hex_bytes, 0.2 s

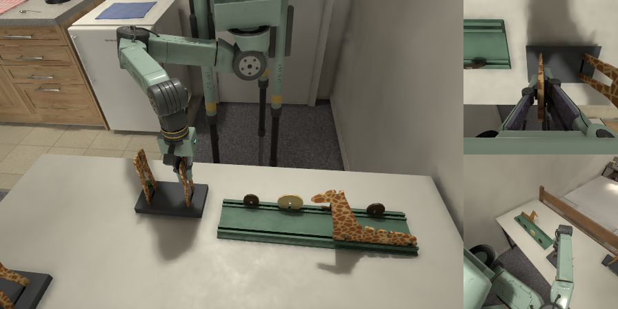R -154 578 533, 0 100 0, -99 0 13, 5. Base. Camera 704, -3 69 72, 100 5 0

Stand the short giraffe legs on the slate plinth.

800800841800800800FFE800800800
